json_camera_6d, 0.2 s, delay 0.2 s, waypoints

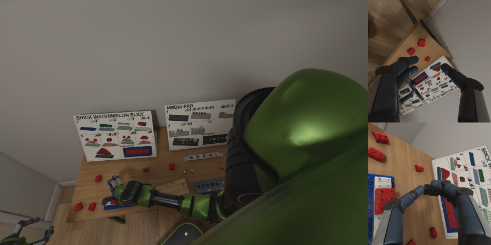R -355 306 815, -69 -17 70, 3 -98 -21, 18, tips 0 -18 145, 12 10 143, -12 24 147. L -561 410 655, -3 -4 100, -73 -69 -5, 45, tips 0 32 145, 12 -30 147, -12 -31 147. Base. Camera 1815, 0 -61 -79
{"right": {"position": [-0.355, 0.306, 0.815], "rotation": [-0.719, 0.127, -0.684, 0.029, -0.977, -0.212], "gripper": 0.018, "thumb": [0.000, -0.018, 0.145], "index": [0.012, 0.010, 0.143], "middle": [-0.012, 0.024, 0.147]}, "left": {"position": [-0.561, 0.410, 0.655], "rotation": [-0.686, 0.727, 0.011, -0.727, -0.685, -0.045], "gripper": 0.045, "thumb": [0.000, 0.032, 0.145], "index": [0.012, -0.030, 0.147], "middle": [-0.012, -0.031, 0.147]}, "base": [0.000, 0.000, 0.000]}

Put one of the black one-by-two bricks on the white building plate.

{"right": {"position": [-0.346, 0.306, 0.807], "rotation": [-0.555, 0.485, -0.676, -0.190, -0.865, -0.465], "gripper": 0.003, "thumb": [0.000, -0.009, 0.142], "index": [0.012, 0.010, 0.144], "middle": [-0.012, 0.007, 0.142]}, "left": {"position": [-0.561, 0.410, 0.655], "rotation": [-0.686, 0.727, 0.011, -0.727, -0.685, -0.045], "gripper": 0.045, "thumb": [0.000, 0.032, 0.145], "index": [0.012, -0.030, 0.147], "middle": [-0.012, -0.031, 0.147]}, "base": [0.000, 0.000, 0.000]}
